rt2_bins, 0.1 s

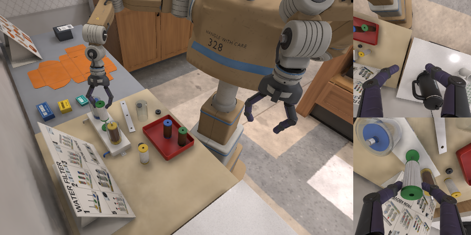R 444 -423 186, 29 18 -94, -51 86 0, 35, tips 0 -26 146, 0 25 146. L 406 237 463, 0 0 -100, -1 100 0, 54, tips 0 35 146, 0 -35 147. Base. Camera 871 255 888, -59 -37 -72, -56 82 4

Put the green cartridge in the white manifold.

0 128 128 117 128 128 128 215 128 128 128 128 128 128 128 128 128 128 128 128 146 128 128 128 128 128 128 128 128 128
